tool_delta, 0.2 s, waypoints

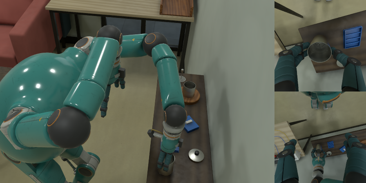R -67 653 694, 0 100 0, 31 0 95, 126, tips 0 -75 146, 12 74 147, -12 74 147. L 136 876 604, -1 100 0, 40 1 92, 51, tips 0 34 145, 12 -34 147, -12 -34 147. Base. Camera 950, 2 67 74, 100 -3 0

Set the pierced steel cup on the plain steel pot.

R500500500 L508592452500500500486t500479494i500517496m500517496 B501499500
